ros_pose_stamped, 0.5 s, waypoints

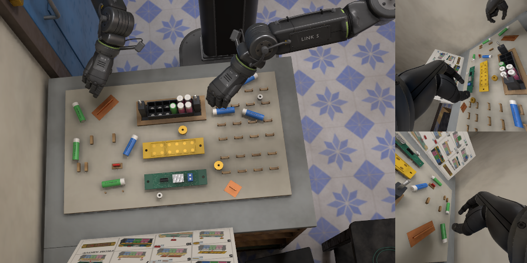R 395 -405 142, 14 -38 -91, 92 -28 26, 14, tips 12 21 104, 13 58 105, 6 37 63, -8 33 56, -18 33 50. L 482 -80 201, 19 -11 -98, -52 83 -20, 11, tips 13 -23 105, 13 -56 106, 5 -37 62, -8 -34 55, -18 -33 50. Base. Camera 960 -101 1364, -32 -3 -95, 7 100 -6
right_pose: {position: {x: 0.3948, y: -0.4049, z: 0.1420}, orientation: {x: 0.798, y: 0.565, z: -0.054, w: 0.202}}
right_gripper: {position: 0.0140}
right_thumb: {thumb_x: 0.0122, thumb_y: 0.0208, thumb_z: 0.1044}
right_index: {index_x: 0.0129, index_y: 0.0579, index_z: 0.1051}
right_middle: {middle_x: 0.0055, middle_y: 0.0370, middle_z: 0.0628}
right_ring: {ring_x: -0.0084, ring_y: 0.0335, ring_z: 0.0558}
right_little: {little_x: -0.0180, little_y: 0.0328, little_z: 0.0497}
left_pose: {position: {x: 0.4823, y: -0.0797, z: 0.2014}, orientation: {x: -0.279, y: 0.954, z: -0.081, w: 0.076}}
left_gripper: {position: 0.0110}
left_thumb: {thumb_x: 0.0125, thumb_y: -0.0228, thumb_z: 0.1048}
left_index: {index_x: 0.0130, index_y: -0.0561, index_z: 0.1057}
left_middle: {middle_x: 0.0054, middle_y: -0.0366, middle_z: 0.0620}
left_ring: {ring_x: -0.0080, ring_y: -0.0341, ring_z: 0.0555}
left_little: {little_x: -0.0177, little_y: -0.0330, little_z: 0.0502}
base: {forward: 0.0000, left: 0.0000, turn_left: 0.000}

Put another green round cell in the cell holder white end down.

right_pose: {position: {x: 0.4181, y: -0.4503, z: 0.1011}, orientation: {x: 0.886, y: 0.342, z: -0.261, w: 0.173}}
right_gripper: {position: 0.0137}
right_thumb: {thumb_x: 0.0123, thumb_y: 0.0207, thumb_z: 0.1044}
right_index: {index_x: 0.0120, index_y: 0.0577, index_z: 0.1050}
right_little: {little_x: -0.0182, little_y: 0.0328, little_z: 0.0495}
left_pose: {position: {x: 0.4823, y: -0.0790, z: 0.2015}, orientation: {x: -0.279, y: 0.954, z: -0.082, w: 0.076}}
left_gripper: {position: 0.0112}
left_thumb: {thumb_x: 0.0124, thumb_y: -0.0227, thumb_z: 0.1048}
left_index: {index_x: 0.0129, index_y: -0.0560, index_z: 0.1057}
left_middle: {middle_x: 0.0054, middle_y: -0.0365, middle_z: 0.0620}
left_ring: {ring_x: -0.0080, ring_y: -0.0342, ring_z: 0.0556}
left_little: {little_x: -0.0175, little_y: -0.0330, little_z: 0.0502}
